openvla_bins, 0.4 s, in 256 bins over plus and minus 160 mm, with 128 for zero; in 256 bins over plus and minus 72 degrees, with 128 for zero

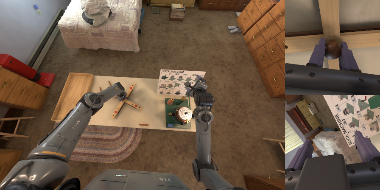R 350 -81 654, 21 -51 84, -34 76 55, 94. L -198 40 994, 0 37 93, -69 67 -27, 32. Base. Camera 1014, 0 -36 -93

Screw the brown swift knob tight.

128 128 128 128 128 128 255 128 129 128 128 132 138 1 128 128 128
